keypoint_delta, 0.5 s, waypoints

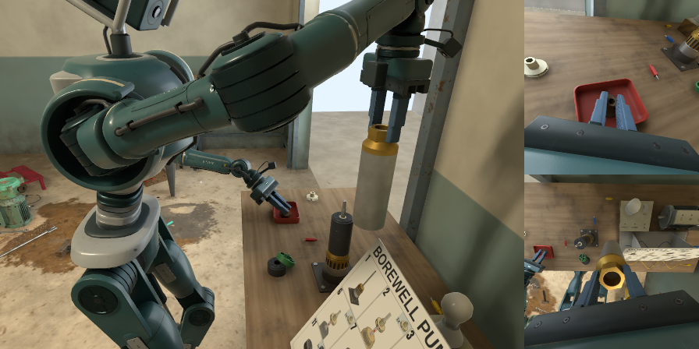R 207 182 551, 0 100 0, 31 0 -95, 40. L 83 606 986, 74 58 -34, -42 -1 -91, 16. Base. Camera 633, 0 44 90, 100 -1 0

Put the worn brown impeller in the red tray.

R499496501513501463489501538 L500500500492500484507500517 B499500500
